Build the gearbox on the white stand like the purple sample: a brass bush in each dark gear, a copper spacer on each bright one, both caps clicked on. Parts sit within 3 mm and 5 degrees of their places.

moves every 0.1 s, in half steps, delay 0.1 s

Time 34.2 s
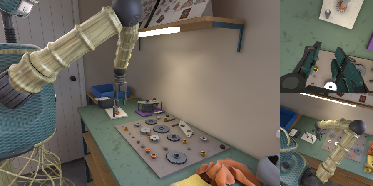C515 R471589517500600501591500541035e490466417

R527532410e506516422
R524540419e508520434
R520544432e508520450
R517540448e506520464
R511532463e507516476
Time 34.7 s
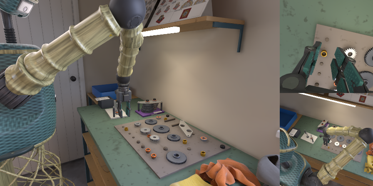C515 R479600492500600501591500541035e492472394

R507522476e504510486
R504512486
hold
hold
R500500503
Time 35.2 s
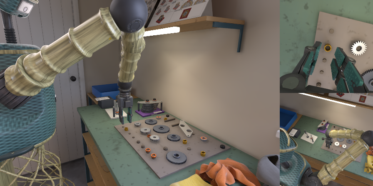C515 R481604487500600500591500541035e493473392

R500500503
hold
R498502501
R501518502
R504534505
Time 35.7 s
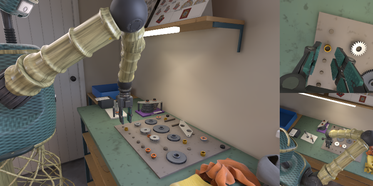C515 R481606487500600500591500541035e493474393

R504542505e515522521
R503542503e515524521
R498536501e512520518
R498528501e509516514
R500516500e505510506
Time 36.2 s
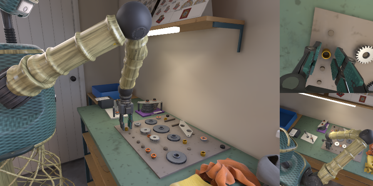C515 R481616488500600500591500541035e497479399

R500508500
hold
hold
R500500500500502500465
hold
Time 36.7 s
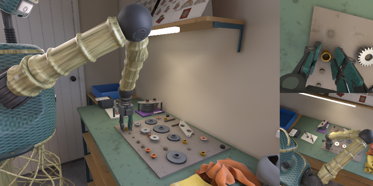C515 R481617488500600500592500540029e497480399

hold
hold
hold
hold
R498480501
R497460503
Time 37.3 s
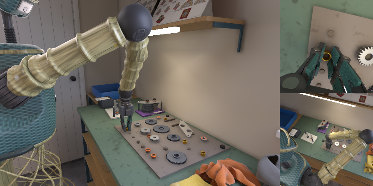C515 R481616488500600500592500540018e497479399

R495436512e482468484
R489422527e479464494
R482420551e481462518
R476428572e484466544
R472438582e487472563
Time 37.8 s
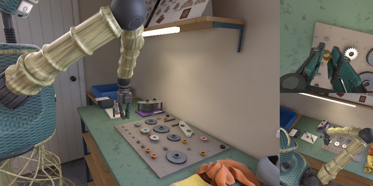C515 R478596498500600500592500540018e491469401

R470450589e489478571
R468464593e491486580
R466476598e491494587
R464488602e490500596
R463496603e489506600
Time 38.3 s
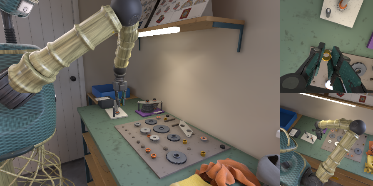C515 R469587524500600499592500540018e488466425

R463500603e487510598
R464500602e485514595
R466500600e482514592
R467500599e480516589
R468500591e479518582
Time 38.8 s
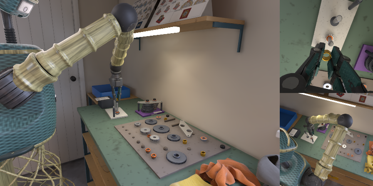C515 R460587550500600499592500540018e485468446

R472502580e479516569
R480510561e483516555
R486516543e490518542
R493520524
R498520507
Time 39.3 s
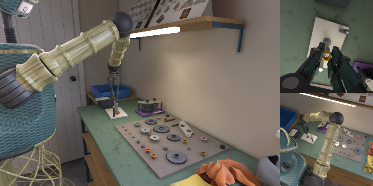C515 R454590567500600500592500540018e480474466

R500512500
hold
R500500500
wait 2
R499504498
R499508498
R502510499
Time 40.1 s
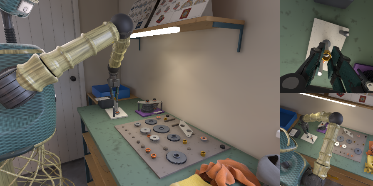C515 R453593567500600500592500540018e480475467

R502508499
R500506500
R498506501
hold
R500502500
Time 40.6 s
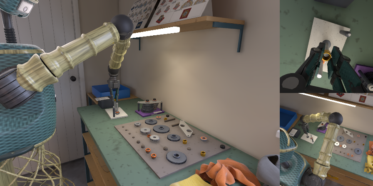C515 R453595567500600500592500540018e480476467

hold
hold
R500522500
R498546501e507528515
R498564501
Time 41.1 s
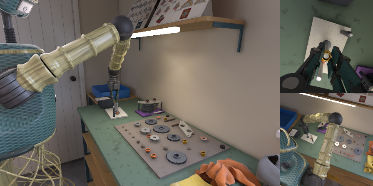C515 R453600567500600500592500540018e480479469

R500568500
R499560498
R497546500500500500500e505528516
R500530500
R500516500
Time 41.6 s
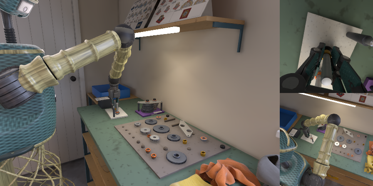C515 R454614567500600500592500540018e481486474

R498506501
R497502500
hold
hold
R500502500500500500511
hold
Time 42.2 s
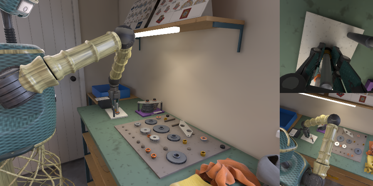C515 R454615567500600500592500540018e481486474

hold
hold
R499486498
R499462498
R500434500e498468476
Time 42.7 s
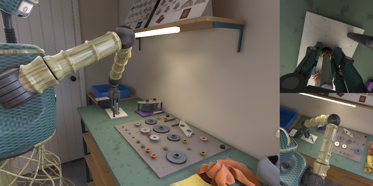C515 R454613567500600500592500540030e481484473

R500412500e496460470
R503406497e495456465
R505414496e495460468
R516440485498498501517
R536468465
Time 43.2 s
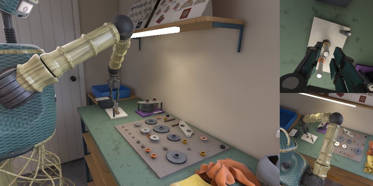C515 R454591567501600500592499540030e480473464

R555488447500500500500
R572496433e533500427
R578500425e537506418
R580504424e532506417
R578504425e528506418
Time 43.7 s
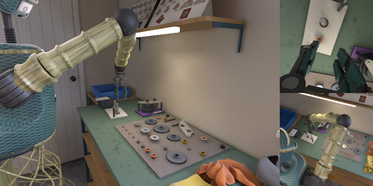C515 R472588550500600501592500540047e489473443

R578502425e525506420
R580502424e521506418
R580504424e518510421
R580506424e516512422
R578508425e514514426
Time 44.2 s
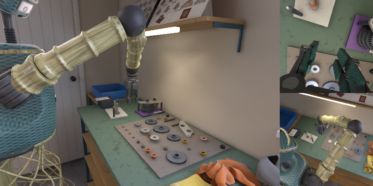C515 R494589529500600500591500540047e495476420

R577514427e514518429
R577522427e512524433
R578526428e512526439
R577530429e511528441
R572532430e510528446
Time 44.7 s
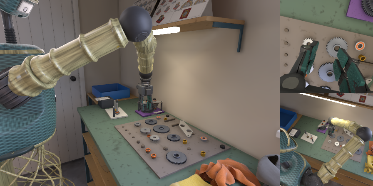C515 R516595509500600500591500540047e499482402

R571536432e508530450
R564530440e506526457
R552524450e505522465
R538518464
R525512477
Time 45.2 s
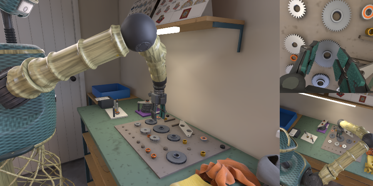C515 R532602493500600500591500540047e500489392

R514506489
hold
hold
hold
hold
R500516500
